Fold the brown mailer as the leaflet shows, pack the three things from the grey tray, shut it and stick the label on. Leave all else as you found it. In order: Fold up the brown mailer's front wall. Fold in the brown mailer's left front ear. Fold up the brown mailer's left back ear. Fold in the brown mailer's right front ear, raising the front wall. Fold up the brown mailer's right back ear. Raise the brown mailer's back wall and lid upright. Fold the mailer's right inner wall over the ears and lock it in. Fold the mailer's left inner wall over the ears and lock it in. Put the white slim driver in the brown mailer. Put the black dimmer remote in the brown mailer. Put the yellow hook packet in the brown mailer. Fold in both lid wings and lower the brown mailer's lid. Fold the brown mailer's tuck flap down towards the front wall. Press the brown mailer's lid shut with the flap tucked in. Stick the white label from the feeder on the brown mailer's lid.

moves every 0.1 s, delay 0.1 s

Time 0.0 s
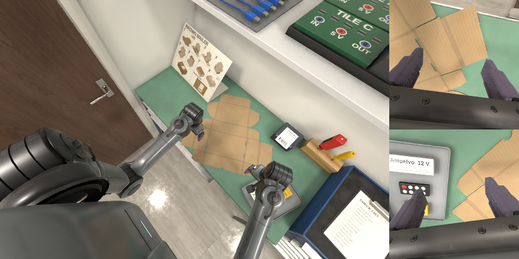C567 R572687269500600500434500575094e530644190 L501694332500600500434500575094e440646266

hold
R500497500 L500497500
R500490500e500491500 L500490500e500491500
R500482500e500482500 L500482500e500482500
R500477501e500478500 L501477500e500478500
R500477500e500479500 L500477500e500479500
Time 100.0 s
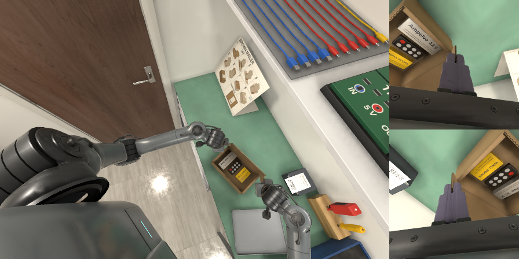C567 R585696264523594526403522508002e564634167 L538697316528594520504478597002e436642291

R483504510511542509500 L508503483490457490500
R485504509511537507500 L509503485492463490500
R489504507511527502500e508496494 L506503489496473489500
R491506503511516497500 L501505492501484489500
R492510498511506493500e534481487 L497509493506494489500
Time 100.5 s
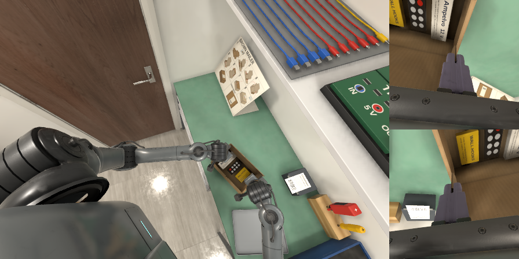C567 R575699269530592526440497580002e555639166 L541699306530592526428503569002e435643288

R492513494510500489500e534480492 L494512493510500489500
R492515492510497487500e527483502 L492514493512502488500
R493516492510496485500e520487513 L492515495513503488500
R495517492509496484500 L492515496514504489500
R496517493509497484500 L493515497515503489500e511502498
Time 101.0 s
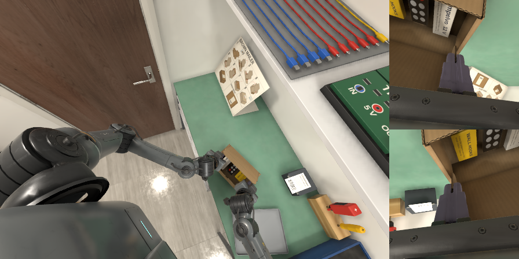C567 R571705266548577542442492581001e570629165 L538706303548577542427508568002e432636304

R497516494509498485500 L495514498513502489500
R498515496508498487510 L496513499512501490500
R499510498505499491506 L497509499508501493500
hold
hold
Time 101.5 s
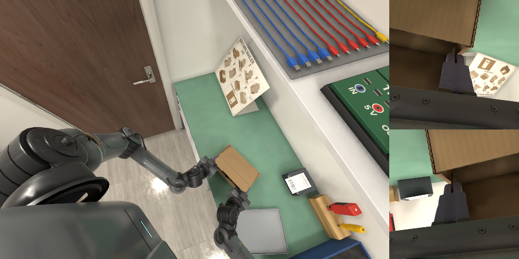C567 R569713263563555555436495577002e565633175 L536713302563555555432504573002e437639299

hold
hold
R499501501500500500510
hold
hold
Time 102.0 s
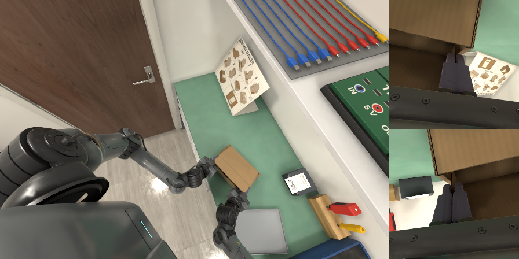C567 R570713263563555555437496577005e565633175 L536713302563555555432504573002e436639299

hold
hold
hold
hold
R498497498
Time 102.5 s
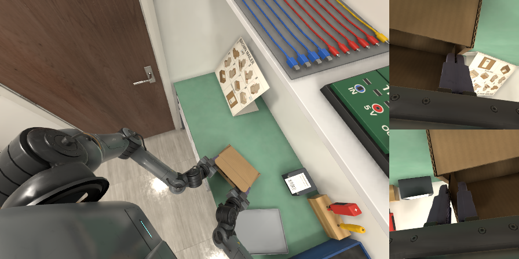C567 R569713263563555555437496577015e565633175 L536713302563555555432504573002e436639299

R494494494500500500503
R486487488499498498500
R477479481497496496500
R477479483492490490500e494504489
R482485491485482482505e487507483
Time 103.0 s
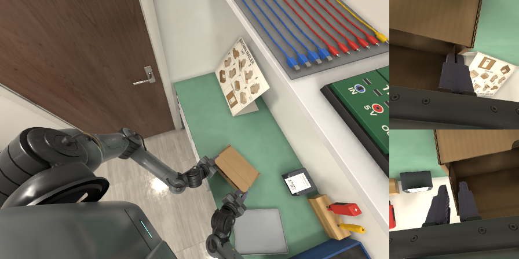C567 R562706257563554556432502574018e565633173 L536713302563555555432504573002e436639299

R485489498481478477500e484508479
R485490499481476476503e484507478
R485490500481476477500e485506477
R484490500480476477503e485505477
R484490502480476476500e488503481
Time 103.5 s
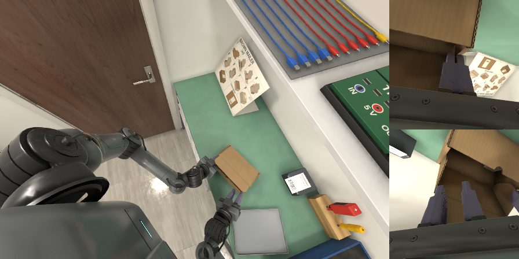C567 R553700256558550564421553530030e558637162 L536713302563555555432504573002e436639299

R485490502481476476500e493500487
R485490504481476477500
R485491504481476477507
R487491506482478478500
R487490508484481481507
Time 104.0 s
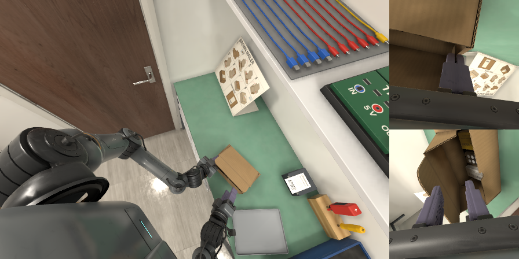C567 R545694258550551570452584473036e556637156 L536713302563555555432504573002e436639299

R482483521490487488500e492506513
R476474536496495495500e472515517
R480477533e469515514
R492490515e484507506 L499500501
R500498502500500500500
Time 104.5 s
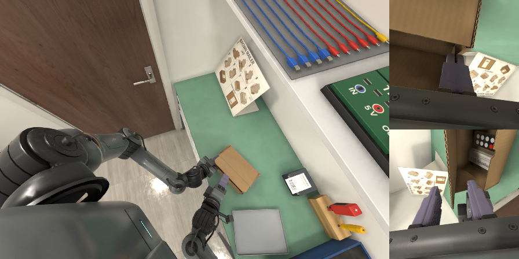C567 R535684271547553571470585456043e549641163 L536713302563555555432504573002e437639299

hold
hold
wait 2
R500501499
hold
hold
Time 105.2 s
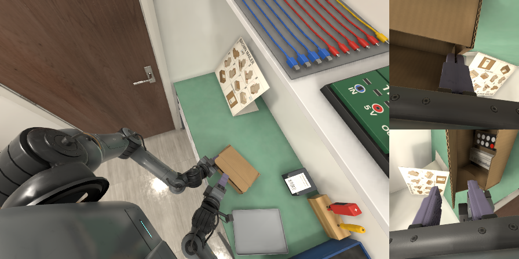C567 R535684271547553571471585456043e548641164 L536713302563555555432504573002e436639299

R501501501500500500492
R508505507
R514510512500499500480 L500500500500500499510
R513513512 L501500501500499500506
R509514509 L502500502500499500514
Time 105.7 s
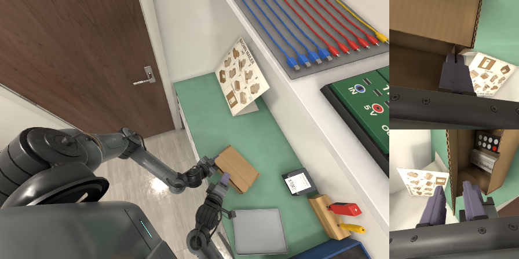C567 R540688274547553571471585456024e549641165 L536713302563555555432504573002e436639299

R504509505
L500499499
L497496496
L491491493501500500515
L478483490502504505500
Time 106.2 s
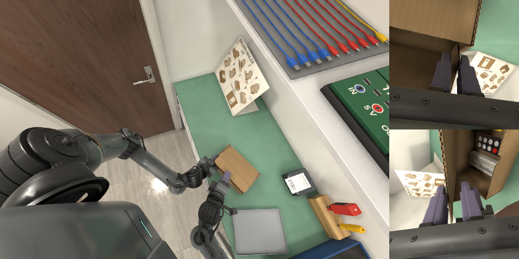C567 R541691276546553571471585456024e550640166 L535712301562555556431504573021e436639299

L467476492503509512508e475485525
L465479513504515520500e472471543
L472485532506520525507e471460552
L486484533510526522500e478458547
L501483522512531516508
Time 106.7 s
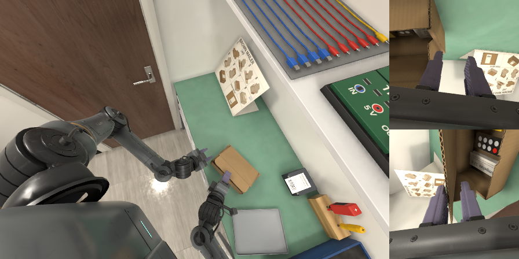C567 R541691276546553571471585456024e550640166 L520702307556569546456478587036e423627316

L512482516512533513500
L518479515512534512508
L522478514513534511500
L524479513512534511508e512472522
L526482511512534511500e519476520
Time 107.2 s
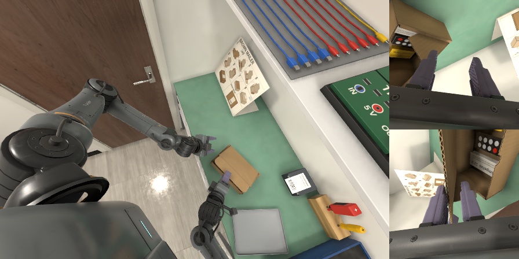C567 R541691276546553571471585456024e550640166 L528691315562574526522453585059e420609332

L527486511512533511508e525482516
L528492507509529511500
L532496505506522509510
L546502502502512507500
R499504498500500500497 L560507499498504506510
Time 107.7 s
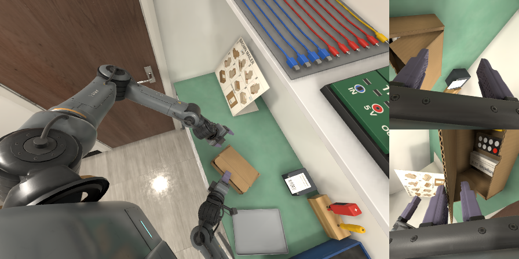C567 R541691276546553571471585456024e550640166 L545686319556582508568449552078e435601339

R491525491502500498500 L570512494496500505500
R482547484504500497500 L570518492496499505500e577508473
R481553483504500498500 L561529487
R488549489503500499500 L551538486499500502500
R495542495501500499500e481505513 L531550486
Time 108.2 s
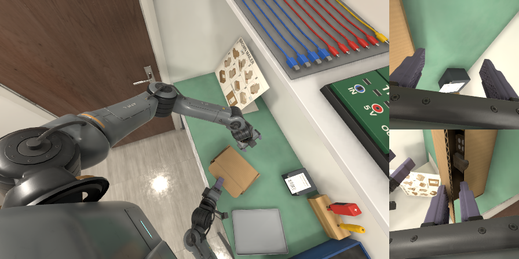C567 R535710271548547574474588461021e542643166 L581697315549587502573458554088e474607327

R501536501501500499500 L514553488
R506532506 L500537491
R507529506 L495515495
R505520505 L495505500
hold
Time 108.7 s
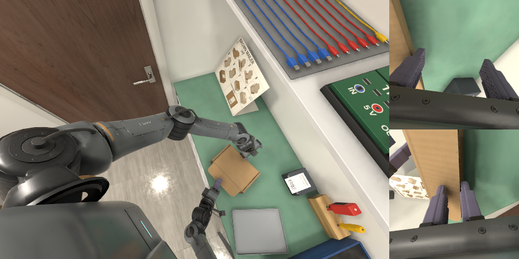C567 R537727272550544575476590464023e531645174 L586715310549587502573458554088e488614309

R499505499
hold
hold
hold
R506496505504500497500 L498500499
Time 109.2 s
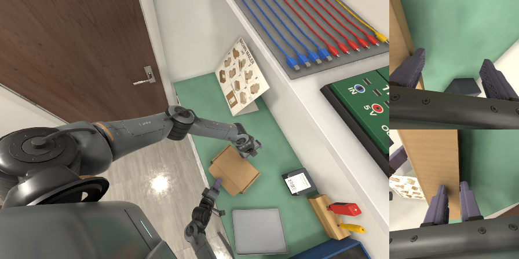C567 R536728272549544575476590463022e530646175 L586715309549587502573458554088e487615309

R511487510510500494500 L497500498
R512476512511500493500 L496501497500500500503
R514471512510500494500 L495502495
R514470511506500496500 L495502494
R514472511 L496501495
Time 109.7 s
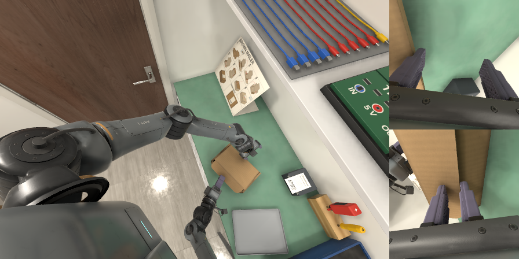C567 R540718276552527581485596477022e529646178 L585715309550587503572456555087e486615310

R516479513497501502500e530495496
R517487513492501505500e532494497 L497500497
R511495508488500507500
R503500502487500509500
R499502499486500509500
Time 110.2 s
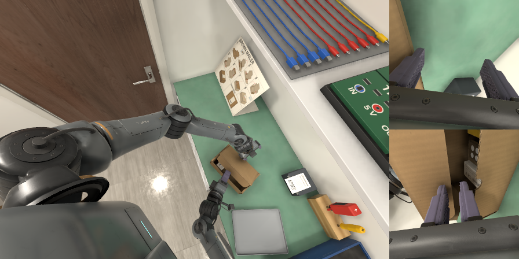C567 R546711281550541576478591466020e542643174 L585715309550587503572457554090e485615311

R499503498485500509500
R499503498486500510500 L499501498
R498503498486500510500
R497507497485499510500
R496511496485499509500
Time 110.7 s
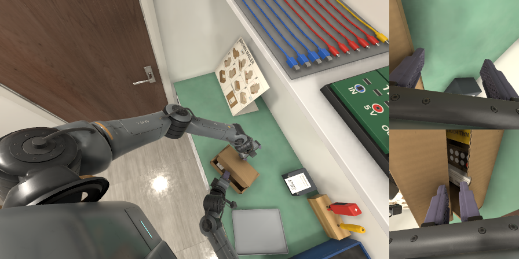C567 R544713279541568562462574444020e549641171 L585715309549587503572457554090e485615311

R497512496491499505500
R496511496497500502500 L500501499
R493506493499500501500 L502499501
R490499491 L504497503
R493497494 L503496503
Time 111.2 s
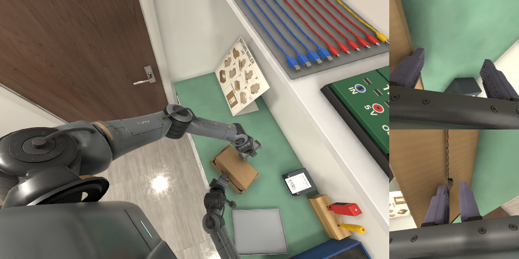C567 R541718276535577554458564436021e548641170 L585715309549587502573458554090e486615311

R497499498
L500500501
hold
hold
R495489483506500496504 L495481500
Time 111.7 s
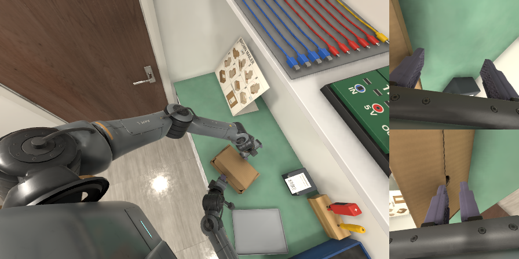C567 R540718275535577554458564436021e548641169 L586714309549587502573458554090e486614311

R494479465512500492505 L488463497500501500500
R508485457514501491500 L478462486e471489532
R528493458515501491507 L470470473e470494525
R539497457514500490500 L465476467e469498520
R544497460513501490500 L463484466
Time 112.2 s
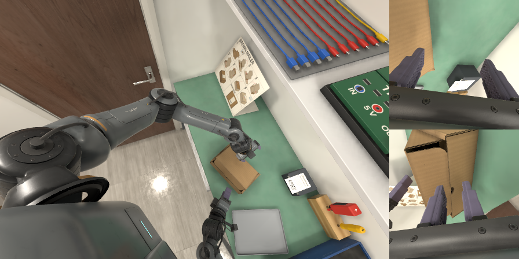C567 R544711258544560567466580451028e553638156 L577699303549587502573457554090e474611323

R551495480512504492500e514490488 L465500469
R557493501509507494500e512495504 L470518473500500500493
R561492511508509494500e509498510 L479535482
R560493509508509494500 L487544489
R559493508508509494500 L493535494
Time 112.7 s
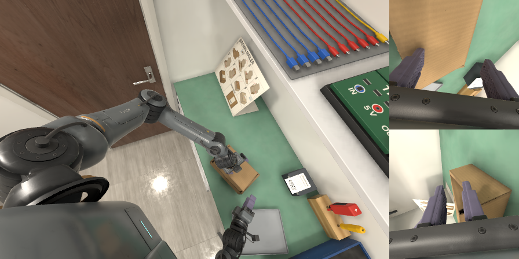C567 R576708250559536572476593472028e559634151 L559705288549587502573457554090e463615325

R559493509507509495500 L497518497
R559493510507509495500 L499509500
R559493508507509495503
R558493508508508495500e501503528 L499497500
R554493508507508495500e500503531 L497489501500500500492
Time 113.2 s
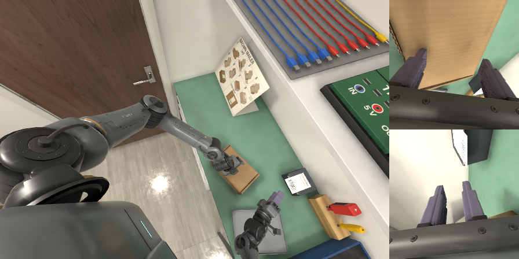C567 R606705255573521565482598488028e561635160 L558713287549587502573457554083e463619322

R532496505504505497500 L489474507500500500500
R509499501 L478465515500499501488
L465479523502494502500e470485520
L456498529503488503494e466490515
L451506531503485504500e464494510
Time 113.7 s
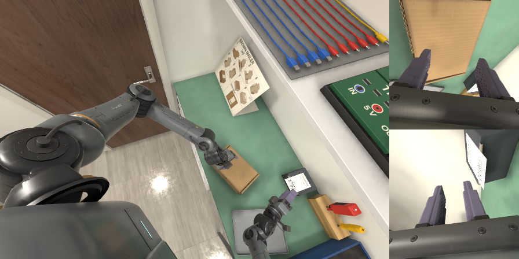C567 R621703257578513561487599496031e561636169 L546702295547588507570458558068e453613330

L450507531504485504496e465494508
L451507531504486504500e466492506
L451507532504486504496e468492504
L451507532504485504500e469491504
L454507529504486504500e473491503
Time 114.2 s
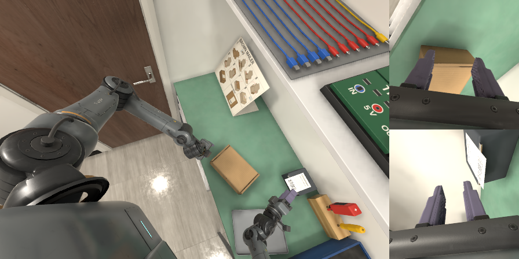C567 R621703257578513561487599496031e561636169 L519705313536590525554458573060e434609334

R500500500 L472504517502492503500
L491501505
hold
hold
hold
hold
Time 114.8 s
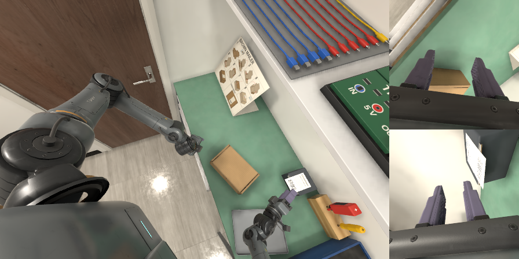C567 R621703257578513561487599496031e561636169 L509707319530590530548458577060e426606335

L501500500
hold
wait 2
R500502500 L501502500
R500509500e499509501 L501509500e500509500
R500517500e499518501 L500517500e500518500
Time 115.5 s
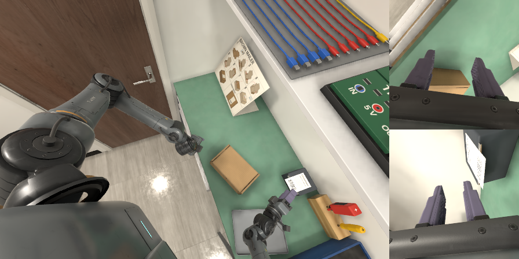C567 R621703257578513561487599496031e560636169 L509707319530590531548458577060e427607335

R500523500e498522502 L499523500e500522500
R500525500e496522505 L500524500e501522499
R500522500e498521503 L500522500e501520499
R500518500e501519499 L500518500e500519500
R500512500e506517494 L500512500e498517502
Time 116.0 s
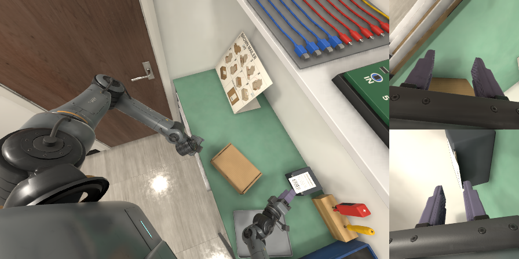C567 R621705257578513561487599496031e559637171 L509709319530590531549458577060e427607335

R500505500 L500505500
hold
hold
hold
hold
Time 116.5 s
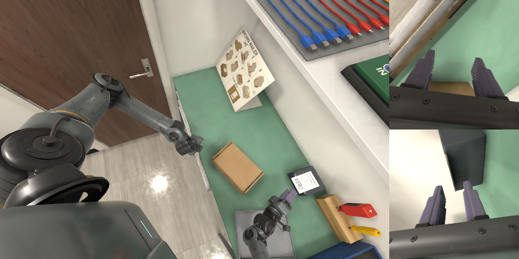C567 R621703257578513561487599496031e561636169 L509707319530590531548458577060e426606335

R513500510500501500495
R525499520500501500491
R523497520
R513499511
R505500503 L499501499500499500500
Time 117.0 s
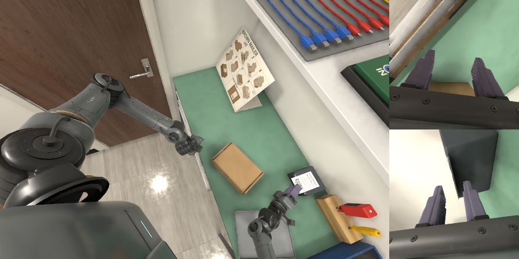C567 R628702263579513560487599496031e561636176 L509707319530590531548458577060e426607335

hold
R501500500
R500500500500500500478
hold
hold
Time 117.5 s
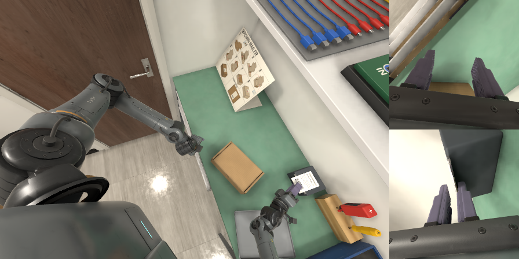C567 R630702264579513561487599496008e561635178 L509707319530590531548458577060e426607335

hold
hold
hold
R501489500499500502500
R501477500498500505500 L502499499499501500495
R497473498499500505500 L511494499494505500500
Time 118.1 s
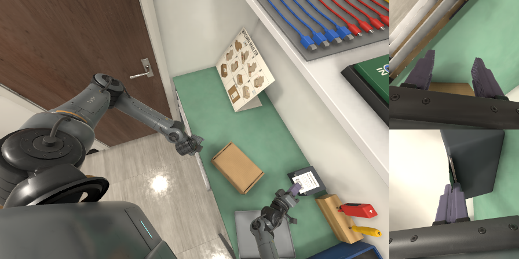C567 R630700264579514560486599495000e563634175 L509707319530590531548458577060e427607335

R492474495499500503500 L519489501490508501489
R487477492 L522486504488509502500
R481482489500499500500e508491479 L523485502487509502492
R464491500500495500500 L522486501487509502500
R449497514501491500500 L522486501487510502495
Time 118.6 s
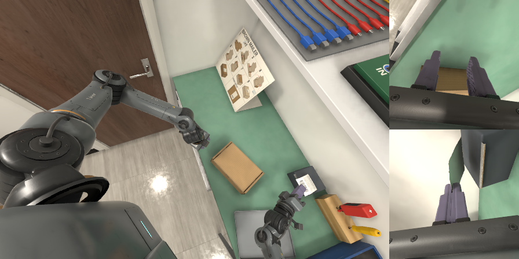C567 R624687260577520560480598493000e571628160 L519701319531595510559472576044e431604338

R441499521501489500500 L521486501487510502500
R441499521500489500500 L522487499487509502493
R443499519500490500500e491507507 L523488496488508502500
R442499520500489499500e491508510 L524490492491506502492
R442499521500489499500e489509510 L530492486495503501500
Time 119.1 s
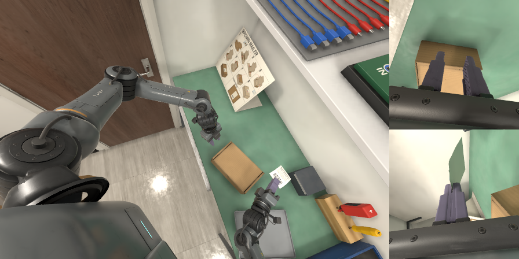C567 R593686270565520574481598490000e567631160 L531694319527595482573493568032e443601339

R442500520500489500500e487509510 L537493479498501500492
R442499519501489500500e487509511 L541494476
R446499518500490500500e487508512 L540495476501500500500
R467500511500494500500 L525497485
R490500503
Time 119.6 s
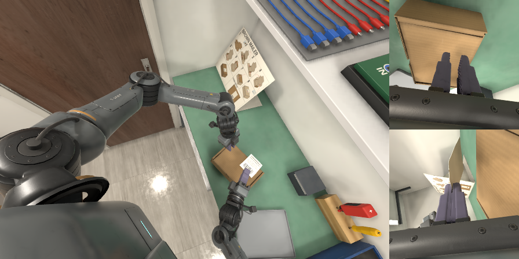C567 R561685281549520585484598486000e560636166 L551690308525594477575497566016e463603334

R499500500 L500500500
hold
R500502499
R494511494499500501500
R488520489499500502500 L502501499
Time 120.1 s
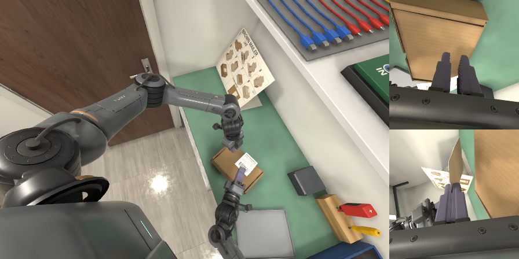C567 R559686282547519586485598487000e559637167 L553689306525594477575496566016e465603333

R488526489498500502500 L511502489
R491528492497500503500 L522504479
R496520495497500503500 L526506476
R498512498498500502500 L525509476
R499506500 L522514477
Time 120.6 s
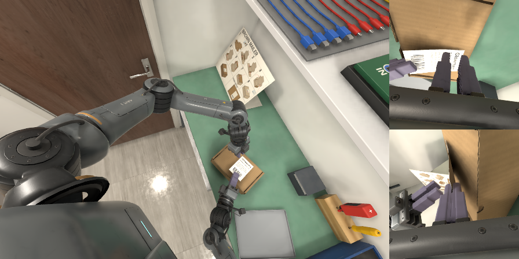C567 R554698277546525585480596483000e553639166 L561691299525594477575496566016e474605328

R500502500 L519518479
L512519486
L505518495
L499516499
R500500500500500500510 L497514498
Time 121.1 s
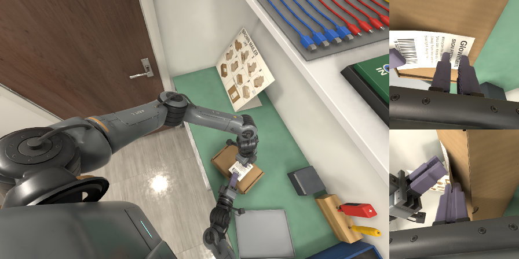C567 R553699277546526585480596482000e553640166 L569700290525594477575496566016e483609319

R500500500500500500509 L497512497
hold
hold
R498500498
R496500494
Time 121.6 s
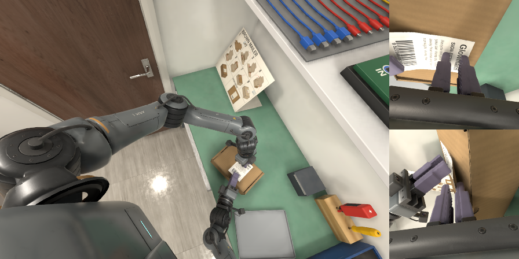C567 R554700278546526585480596482010e552640166 L569702290525594477575496566016e483610318

R493500489
R492500484e501499493
R492500485e501499493
R496500491
R498501496
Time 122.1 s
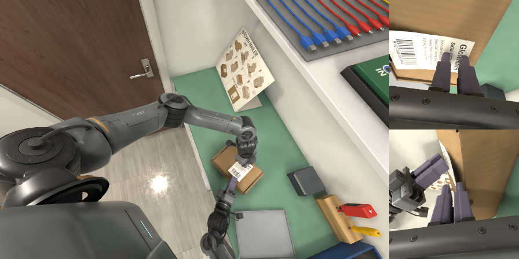C567 R551699273546526585480596482008e552639163 L569702290525594477575496566016e483610318

hold
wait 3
R499500498
R499500497
hold
R499500498
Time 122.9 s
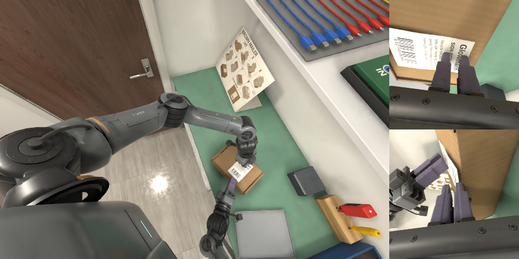C567 R550699272546526585480596482008e552639163 L569702290525594477575496566016e483610318

hold
hold
R501497504487500504500
R503494509475499508500
R507492512474497508500
R510493513478497506500
